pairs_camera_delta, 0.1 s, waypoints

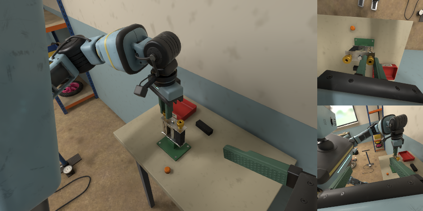R 60 98 209, -66 -20 73, 71 -51 49, 110. L 24 21 555, 7 74 66, -53 -54 66, 20. Base. Camera 541, -7 -74 -67

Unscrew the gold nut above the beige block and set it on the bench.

R: position x=+0 y=+0 z=+0 | L: position x=+0 y=+0 z=+0 rotation rx=-1.9 ry=-20.6 rz=-18.5 grip=-20 | base forward=-1 left=+0 turn_left=+0.0
